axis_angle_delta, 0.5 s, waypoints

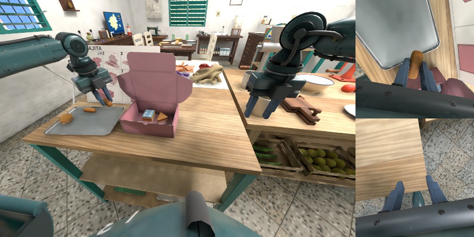R 438 -201 962, 1 0 -100, 0 -100 0, 45. L 508 367 924, 11 -4 -99, 85 -51 12, 22. Base. Camera 114 11 1191, 76 9 -64, 12 -99 0

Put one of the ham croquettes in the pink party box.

right position: 0.0 0.0 0.0
left position: -3.6 -7.1 1.1; rotation: 0.08 0.09 -0.99 36.6; gripper: 2.2
base: 0.0 0.0 0.0
